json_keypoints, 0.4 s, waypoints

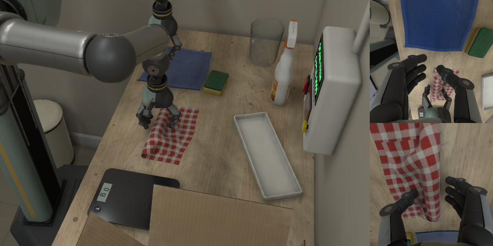R 447 -113 33, 0 0 -100, -98 18 0, 58, tips 0 -38 145, 23 37 146, 0 37 146, -23 37 147. L 444 94 141, 0 0 -100, 98 -18 0, 21, tips 0 20 145, 23 -18 147, 0 -18 146, -23 -18 146. Base. Camera 585 -1013 966, -5 69 -72, 100 7 0
{"right": {"points": [446.5, -113.6, 153.0, 484.8, -120.5, 33.0, 408.5, -106.3, 33.0], "thumb": [0.0, -38.1, 144.9], "index": [23.0, 37.2, 146.3], "middle": [0.0, 37.2, 146.5], "ring": [-23.0, 37.1, 146.6]}, "left": {"points": [443.5, 93.8, 261.4, 463.9, 90.1, 141.4, 423.8, 97.3, 141.3], "thumb": [0.0, 20.1, 145.1], "index": [23.0, -18.1, 146.6], "middle": [0.0, -18.4, 146.3], "ring": [-23.0, -18.0, 146.4]}, "base": [0.0, 0.0, 0.000]}

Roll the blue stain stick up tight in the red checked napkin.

{"right": {"points": [447.4, -112.0, 184.7, 486.2, -119.0, 64.7, 408.8, -104.7, 64.7], "thumb": [0.0, -39.2, 145.5], "index": [23.0, 37.1, 146.6], "middle": [0.0, 37.2, 146.8], "ring": [-23.0, 37.2, 146.9]}, "left": {"points": [443.4, 93.7, 261.4, 464.1, 90.1, 141.5, 423.3, 97.4, 141.4], "thumb": [0.0, 20.3, 145.2], "index": [23.0, -17.7, 146.5], "middle": [0.0, -18.9, 146.4]}, "base": [0.1, 0.0, 0.000]}
